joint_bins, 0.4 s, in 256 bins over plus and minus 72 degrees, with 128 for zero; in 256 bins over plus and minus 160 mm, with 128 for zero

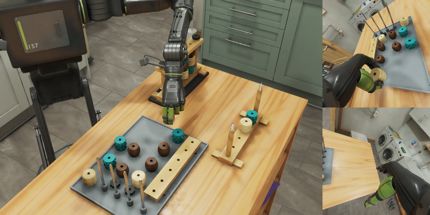R joints 91 33 -55 87 -121 100 -138, 580 -179 341, 0 0 -100, 100 0 0, 96, tips 15 -12 123, 21 106 124, 4 106 125, -13 107 122, -28 104 102. L joints 103 82 -116 113 79 -41 13, 451 344 99, -1 -1 -100, -92 39 0, 35, tips 15 -20 124, 24 -70 126, 6 -70 125, -10 -41 57, -21 -40 52. Torso joints 455. Base. Camera 1302 27 938, -71 24 -66, 34 94 -2

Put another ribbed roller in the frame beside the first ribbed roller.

129 128 128 128 128 128 128 255 128 128 128 128 128 128 128 128 128 128 128 128 128 128 128 132 124 125 101 142 128 119 55 128 128 128 128 128 128 128 128 128 128 127 127 128 127 127 126 128 128 128
